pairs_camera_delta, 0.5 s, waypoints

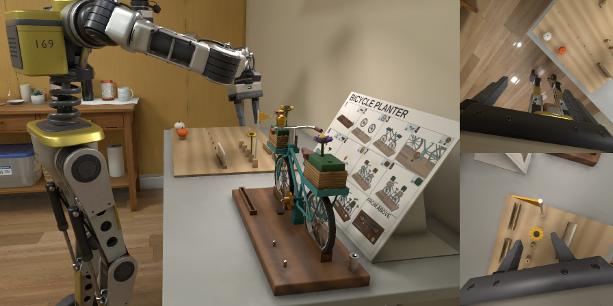R 65 -104 1183, 16 98 10, -77 19 -61, 57. L -341 -425 1406, -1 95 30, 65 24 -72, 110. Base. Camera 404, 1 -95 -30

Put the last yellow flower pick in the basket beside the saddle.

R: position x=+7 y=+43 z=+4 rotation rx=+0.0 ry=-0.1 rz=-0.1 | L: position x=+0 y=+0 z=+0 | base forward=+0 left=+0 turn_left=+0.0
